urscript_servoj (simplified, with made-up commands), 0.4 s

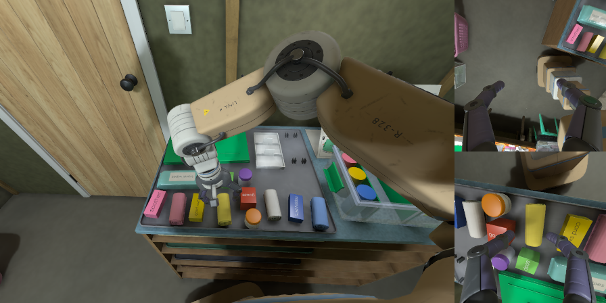R joints 102 -10 -125 78 -68 20 100, 377 -102 83, -5 -20 -98, 23 95 -21, 54, tips 0 -36 146, 0 35 147. L joints 155 31 -139 95 -82 49 -137, 368 351 384, 0 0 -100, 0 -100 0, 91, tips 0 54 146, 0 -53 147. Torso joints 528. Base. Head -18 46. Camera 97 -23 599, 66 -22 -72, -31 -95 0
right: servoj([1.7754, -0.1810, -2.1818, 1.3614, -1.1824, 0.3478, 1.7506])
right: rq_move(145)
right: set_thumb([0.000, -0.036, 0.146])
right: set_index([0.000, 0.035, 0.147])
left: servoj([2.6986, 0.5471, -2.4241, 1.6561, -1.4291, 0.8627, -2.3827])
left: rq_move(71)
left: set_thumb([0.000, 0.054, 0.146])
left: set_index([0.000, -0.053, 0.147])
set_torso([0.528])
set_base([0.000, 0.000, 0.0000])
set_head([-0.3143, 0.8012])

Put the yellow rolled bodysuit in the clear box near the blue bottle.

right: servoj([1.7450, -0.1882, -2.1984, 1.3449, -1.1690, 0.3285, 1.7412])
right: set_index([0.000, 0.036, 0.147])
left: rq_move(70)
left: set_thumb([0.000, 0.055, 0.146])
left: set_index([0.000, -0.054, 0.147])
set_head([-0.3137, 0.8022])
